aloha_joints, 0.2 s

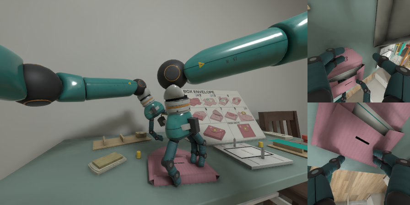R joints 117 38 -88 101 -92 86 -49, 467 -29 24, 8 -17 -98, 72 -67 17, 66, tips 0 -42 142, 12 41 143, -12 42 143. L joints 96 40 -53 62 -85 71 -38, 661 23 62, 10 -55 -83, 22 -80 56, 65, tips 0 42 141, 12 -40 142, -12 -41 142. Torso joints 393. Base. Head 9 0. Camera 186 14 191, 99 15 0, 15 -99 0
[1.673, 0.694, -0.925, 1.088, -1.485, 1.234, -0.668, 0.52, 0.000, 0.042, 0.141, 0.012, -0.040, 0.142, -0.012, -0.041, 0.142, 2.035, 0.670, -1.541, 1.763, -1.601, 1.498, -0.853, 0.52, 0.000, -0.042, 0.142, 0.012, 0.041, 0.143, -0.012, 0.042, 0.143, 0.393, 0.000, 0.000, 0.000, 0.155, 0.001]

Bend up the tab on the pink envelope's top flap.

[1.673, 0.693, -0.925, 1.086, -1.485, 1.234, -0.669, 0.52, 0.000, 0.041, 0.141, 0.012, -0.040, 0.142, -0.012, -0.041, 0.142, 2.028, 0.666, -1.545, 1.753, -1.608, 1.491, -0.859, 0.53, 0.000, -0.042, 0.142, 0.012, 0.041, 0.143, -0.012, 0.042, 0.143, 0.393, 0.000, 0.000, 0.000, 0.153, 0.002]
